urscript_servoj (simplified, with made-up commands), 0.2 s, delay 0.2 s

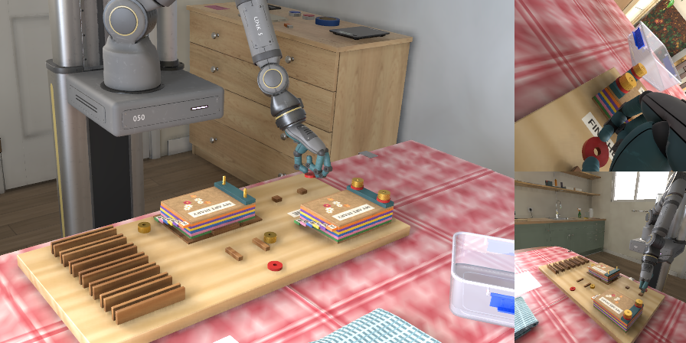R joints -47 44 -23 112 -18 -9 42, 489 199 60, 0 0 -100, 98 21 0, 11, tips 14 22 91, 15 55 91, 5 37 56. Torso joints 565. Base. Camera 1417 -648 600, -73 56 -39, 59 81 4
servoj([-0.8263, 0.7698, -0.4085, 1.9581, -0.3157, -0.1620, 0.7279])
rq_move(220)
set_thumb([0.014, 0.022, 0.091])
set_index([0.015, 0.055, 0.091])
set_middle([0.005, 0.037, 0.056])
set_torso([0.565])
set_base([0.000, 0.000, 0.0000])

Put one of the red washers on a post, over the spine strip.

servoj([-0.2956, 0.5745, -0.1686, 2.0720, -0.6731, -0.1820, 0.6738])
rq_move(255)
set_thumb([0.015, 0.026, 0.088])
set_index([0.015, 0.051, 0.090])
set_middle([0.005, 0.037, 0.054])
set_base([0.000, 0.000, 0.0001])
